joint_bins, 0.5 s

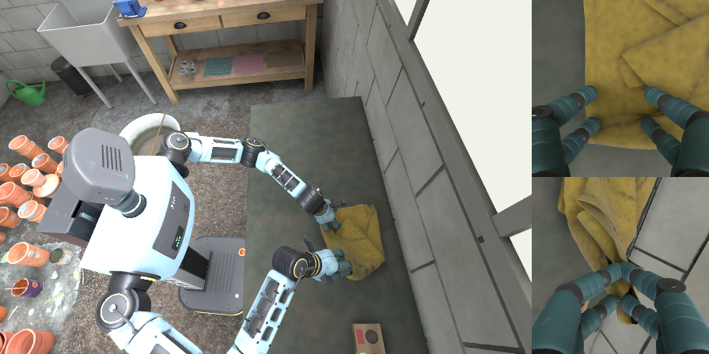R joints 83 35 -79 101 52 -73 40, 608 -75 1011, 65 15 -74, 64 42 65, 0, tips 18 -4 131, 19 5 133, -19 7 130, -19 -9 130. L joints 55 23 -57 85 34 -90 149, 603 126 871, 41 9 -91, 21 -98 0, 44, tips 18 31 131, 19 -30 131, -19 -30 131, -19 30 131. Torso joints 669. Base. Camera 486 -233 1805, -14 49 -86, 99 8 -11

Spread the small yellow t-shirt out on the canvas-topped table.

128 127 128 126 128 129 127 0 128 128 128 128 128 128 128 128 128 128 128 128 127 126 127 124 127 131 127 101 128 128 128 128 128 128 128 128 128 128 129 128 128 128 128 128
